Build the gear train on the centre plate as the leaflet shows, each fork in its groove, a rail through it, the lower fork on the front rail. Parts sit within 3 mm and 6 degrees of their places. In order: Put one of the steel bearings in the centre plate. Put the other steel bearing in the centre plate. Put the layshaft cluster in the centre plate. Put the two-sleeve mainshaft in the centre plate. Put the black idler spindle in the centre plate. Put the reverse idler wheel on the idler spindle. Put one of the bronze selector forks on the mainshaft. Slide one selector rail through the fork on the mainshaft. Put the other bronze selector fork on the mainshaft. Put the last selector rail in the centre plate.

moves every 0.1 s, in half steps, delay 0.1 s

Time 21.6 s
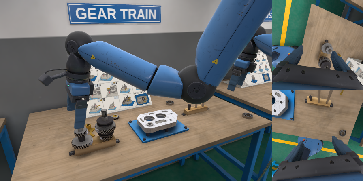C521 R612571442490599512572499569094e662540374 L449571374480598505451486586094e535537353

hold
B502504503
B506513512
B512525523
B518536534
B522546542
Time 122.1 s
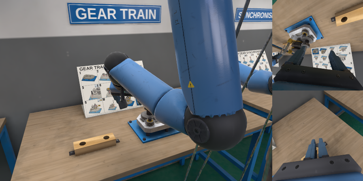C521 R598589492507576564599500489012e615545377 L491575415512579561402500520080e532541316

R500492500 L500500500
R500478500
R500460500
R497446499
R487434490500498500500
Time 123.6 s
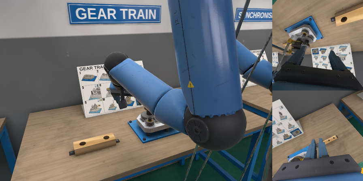C521 R565551469493576564599499511012e615545379 L491575415512579561402500520080e532541316

R421454447499482503500
R423464448498482501500
R429482452500482500500
R447502464500484500500
R472518480
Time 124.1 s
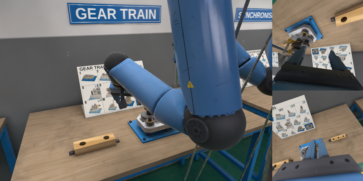C521 R545542455482576562596500527012e609545384 L491575415512579561402500520080e532541316

R490522491500496500500
hold
R500502500
hold
hold
R497500499
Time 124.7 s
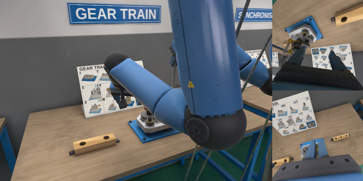C521 R542545454481576562595500530012e610545383 L491575415512579561402500520080e532541316

R497502499501500502500
R497506499
R499508498
R502508499
R500508500
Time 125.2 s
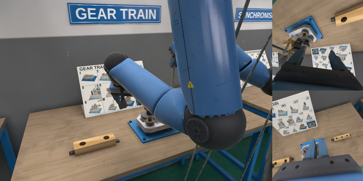C521 R542547454480576562595500530012e611545383 L491575415512579561402500520080e532541316

R500508500
R499508498
R500506500
R500502500
hold
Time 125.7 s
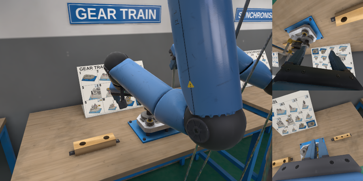C521 R542549454480576562595500530012e612545382 L491575415512579561402500520080e532541316

hold
R499510498
R501526497
R502542499
R502554499
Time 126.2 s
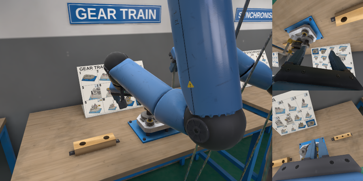C521 R542554453480576562595500530012e614546381 L491575415512579561402500520080e532541316

R502560499
R500558500
R501550497
R501540497
R500534500
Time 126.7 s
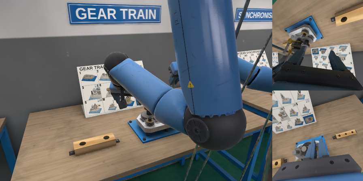C521 R542569453480576562595500530012e620545378 L491575415512579561402500520080e532541316

R500530500
R500528500
R500526500
R499522498
R501518497
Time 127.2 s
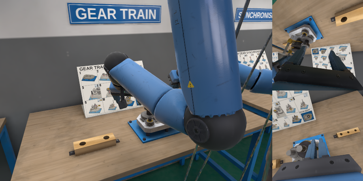C521 R542577454480576562595500530012e621545377 L491575415512579561402500520080e532541316

hold
R500502500
hold
hold
R500498500 L500500500
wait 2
